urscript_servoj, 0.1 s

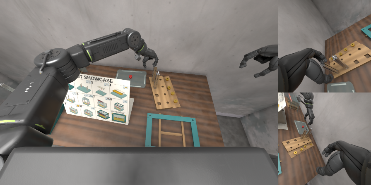R joints 106 102 -85 119 101 -73 -6, 392 -412 388, 0 0 -100, 91 42 0, 40, tips 13 13 104, 20 66 106, 6 65 105, -8 34 55, -18 33 50. L joints 80 15 -86 72 92 -53 -21, 576 -66 234, 1 0 -100, -30 96 0, 40, tips 13 -13 104, 20 -65 105, 6 -66 105, -8 -34 55, -18 -33 50. Torso joints 793. Base. Head 0 58. Camera 123 -5 668, 52 0 -85, 0 -100 0
servoj([1.8557, 1.7768, -1.4908, 2.0744, 1.7671, -1.2686, -0.1127]) # right
rq_move(129) # right
set_thumb([0.013, 0.013, 0.104]) # right
set_index([0.020, 0.066, 0.106]) # right
set_middle([0.006, 0.065, 0.105]) # right
set_ring([-0.008, 0.034, 0.055]) # right
set_little([-0.018, 0.033, 0.050]) # right
servoj([1.3972, 0.2619, -1.4932, 1.2501, 1.6117, -0.9244, -0.3621]) # left
rq_move(129) # left
set_thumb([0.013, -0.013, 0.104]) # left
set_index([0.020, -0.065, 0.105]) # left
set_middle([0.006, -0.066, 0.105]) # left
set_ring([-0.008, -0.034, 0.055]) # left
set_little([-0.018, -0.033, 0.050]) # left
set_torso([0.793])
set_base([0.000, 0.000, 0.0000])
set_head([0.0000, 1.0184])

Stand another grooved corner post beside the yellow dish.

servoj([1.8549, 1.7760, -1.4929, 2.0702, 1.7680, -1.2668, -0.1164]) # right
rq_move(128) # right
set_little([-0.018, 0.033, 0.049]) # right
servoj([1.3971, 0.2577, -1.4935, 1.2439, 1.6121, -0.9253, -0.3636]) # left
set_little([-0.017, -0.033, 0.050]) # left
set_base([0.000, 0.021, -0.0928])
